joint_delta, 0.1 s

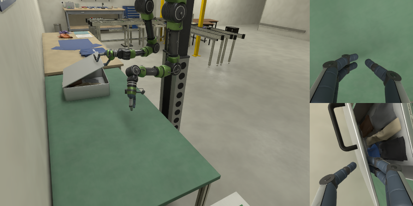R joints -23 -26 122 -91 -48 -94, 480 -234 272, 74 -35 -58, -52 25 -82, 22, tips 0 -20 145, 12 19 147, -12 20 147. L joints 9 -11 114 -31 -76 -129, 419 332 137, 0 0 -100, 50 87 0, 16, tips 0 17 146, 12 -16 147, -12 -16 147. Torso joints 758. Base. Camera 812 1345 817, -42 -75 -51, -88 46 4

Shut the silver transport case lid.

R470484442411457611498t500500501i500500500m500495498 L500500500500500500501t500500500i500500500m500500500 B500500500
